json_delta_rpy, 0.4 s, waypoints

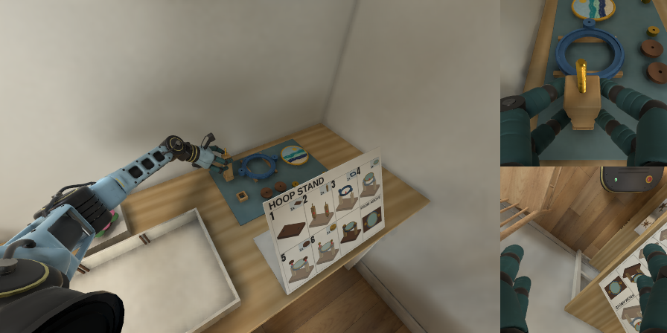R 308 -360 370, 0 0 -100, 0 100 0, 112, tips 19 -66 131, 19 66 131, -19 66 131, -19 -66 131. L 644 317 111, 60 -51 -62, -65 -76 0, 23, tips 19 18 130, 19 -21 131, -19 -20 131, -19 19 131. Base. Head 20 46. Camera 129 28 681, 65 24 -72, 34 -94 0

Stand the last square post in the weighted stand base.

{"right": {"position": {"x": 0.0, "y": -0.2, "z": -0.1}, "rotation": {"roll": 0.0, "pitch": -0.1, "yaw": 0.0}}, "left": {"position": {"x": -2.3, "y": 17.3, "z": 68.1}, "rotation": {"roll": 0.4, "pitch": 0.7, "yaw": 9.8}, "grip": 0.07, "thumb": {"thumb_x": 0.0, "thumb_y": -28.3, "thumb_z": -15.6}, "index": {"index_x": 0.0, "index_y": 43.6, "index_z": -29.8}, "middle": {"middle_x": 0.0, "middle_y": 42.5, "middle_z": -29.7}, "ring": {"ring_x": 0.0, "ring_y": -41.0, "ring_z": -28.0}}, "base": {"forward": 0.2, "left": -0.1, "turn_left": 0.0}, "head": {"pan": -0.1, "tilt": 0.0}}
